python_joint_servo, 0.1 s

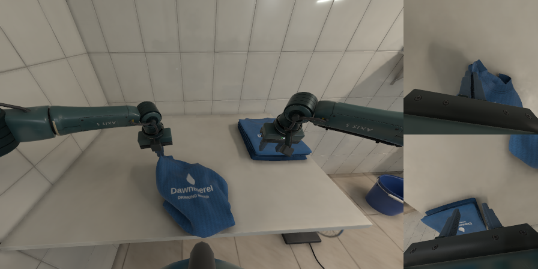R joints 97 54 -97 106 -103 76 -122, 519 -250 967, 34 -2 -94, 7 100 0, 50. L joints 97 34 -107 91 -98 73 -109, 548 169 913, 23 5 -97, 22 -97 0, 4. Torso joints 377. Base. Head 0 36. Camera 117 0 1321, 81 0 -59, 0 -100 0
right.servo_j([1.695, 0.945, -1.697, 1.853, -1.802, 1.332, -2.125])
right.gripper.move(0.050)
left.servo_j([1.692, 0.598, -1.860, 1.585, -1.705, 1.265, -1.895])
left.gripper.move(0.004)
torso.move(0.377)
base.move(0.000, 0.000, 0.000)
head.move(0.001, 0.629)

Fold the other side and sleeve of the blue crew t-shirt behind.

left.servo_j([1.701, 0.600, -1.855, 1.592, -1.699, 1.274, -1.892])
left.gripper.move(0.001)
head.move(0.003, 0.629)
